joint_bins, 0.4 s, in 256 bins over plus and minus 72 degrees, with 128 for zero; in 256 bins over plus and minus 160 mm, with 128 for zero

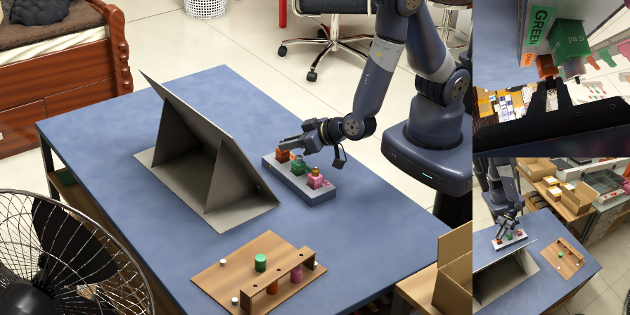R joints 2 40 120 -105 53 -22, 439 -185 85, 37 -78 -50, 90 43 0, 19. Torso joints 432. Base. Camera 1508 997 1150, -50 -65 -57, -79 61 -1

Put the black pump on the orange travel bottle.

128 129 128 127 129 129 71 128 128 128 128
